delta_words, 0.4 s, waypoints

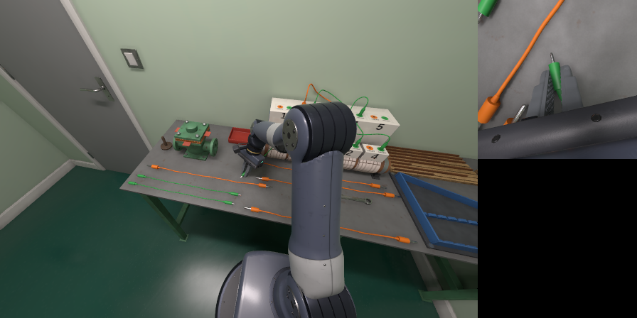R 28 588 442, -26 94 -22, -65 0 76, 11. Base. Head 12 48. Camera 1453, 0 74 67, 100 0 0

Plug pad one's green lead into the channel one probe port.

R left 1 up 17 away 1 ccw 1 close 11 B500500500
